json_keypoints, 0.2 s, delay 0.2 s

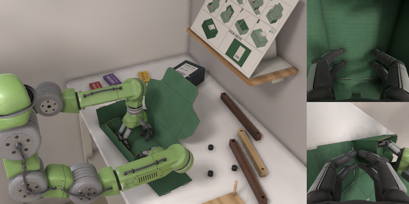R 526 -139 35, 4 74 -67, 4 67 74, 2, tips 19 -10 146, 18 9 147, -18 9 147, -18 -10 147. L 570 6 18, 1 1 -100, -100 7 -1, 65, tips 19 41 147, 18 -40 146, -18 -40 147, -18 42 146. Base. Camera -112 -1043 1125, 48 65 -59, 81 -59 0
{"right": {"points": [520.5, -228.5, 115.4, 525.1, -146.8, 27.0, 526.0, -131.9, 43.6], "thumb": [18.6, -9.8, 146.2], "index": [18.4, 8.6, 146.5], "middle": [-18.4, 9.3, 146.9], "ring": [-18.4, -9.8, 146.6]}, "left": {"points": [569.0, 5.0, 137.5, 527.4, 8.9, 17.2, 612.2, 3.4, 17.8], "thumb": [18.6, 41.0, 146.8], "index": [18.4, -40.0, 146.4], "middle": [-18.4, -40.4, 146.8], "ring": [-18.4, 41.6, 146.4]}, "base": [0.0, 0.0, 0.000]}

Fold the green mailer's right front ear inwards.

{"right": {"points": [515.5, -178.8, 111.2, 520.7, -97.5, 22.4, 521.6, -82.0, 39.7], "thumb": [18.6, -9.9, 146.3], "index": [18.4, 9.5, 147.1], "middle": [-18.4, 9.6, 146.8], "ring": [-18.4, -9.2, 146.4]}, "left": {"points": [567.0, 7.0, 122.7, 521.2, 10.2, 2.6, 613.3, 4.3, 2.7], "thumb": [19.1, 40.9, 147.2], "index": [18.4, -46.3, 147.4], "middle": [-18.4, -42.9, 147.2], "ring": [-18.4, 38.7, 148.5]}, "base": [0.1, -0.1, 0.000]}
